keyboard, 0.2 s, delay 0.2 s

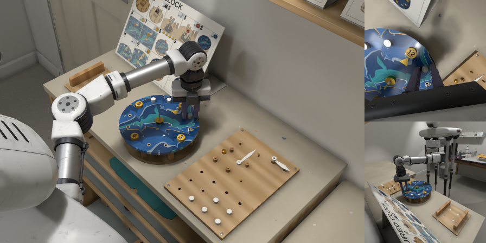R 39 951 963, 0 100 0, 100 0 9, 25. Base. Camera 1020, 1 72 70, 100 -2 0

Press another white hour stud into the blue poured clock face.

> r14
